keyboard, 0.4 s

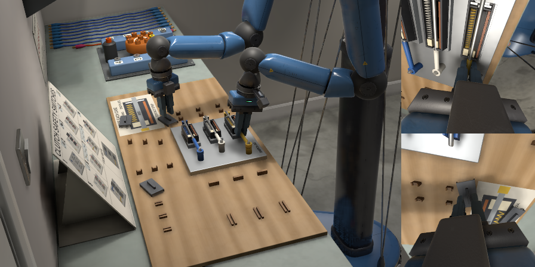R -183 838 1605, 0 100 0, -82 0 -57, 17. L 51 829 1426, -20 98 -6, 94 21 25, 8. Base. Camera 890, -4 50 86, 100 8 0

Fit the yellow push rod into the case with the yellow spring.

R> f1 L> f2 x8
